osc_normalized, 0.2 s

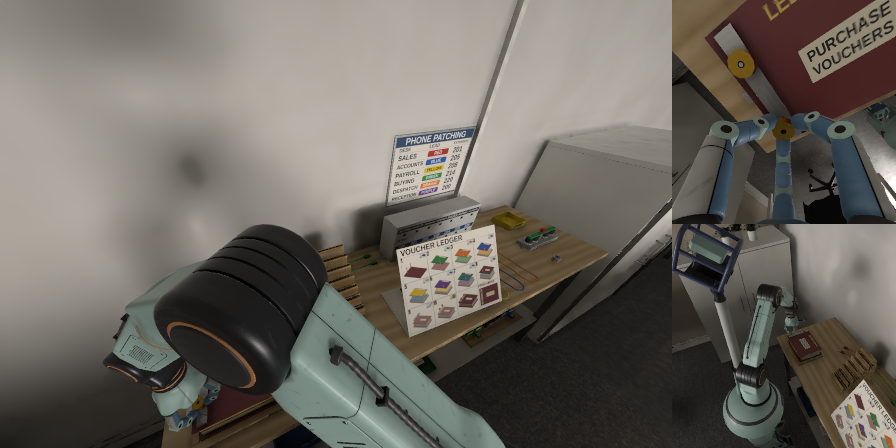R 354 390 100, 1 -1 -100, -87 -49 0, 20, tips 0 -18 146, 16 9 145, -16 8 146. Base. Camera 49 174 738, 75 -33 -57, -40 -91 0

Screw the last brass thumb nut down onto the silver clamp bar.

[0.000, 0.001, -0.028, 0.000, 0.000, 0.000, 0.93, 0.000, 0.000, 0.000, 0.000, 0.000, 0.000, 0.000, 0.000, 0.000, 0.000, 0.000, 0.000]
